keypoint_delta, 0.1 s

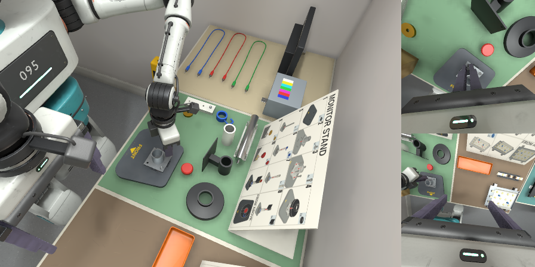R -191 413 143, 0 100 0, -33 0 -94, 128. L -78 716 428, 0 100 0, 38 0 -92, 10. Base. Camera 770, 3 82 57, 100 -4 0

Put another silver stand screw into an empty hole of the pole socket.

R500500500 L501501500496500509503500492
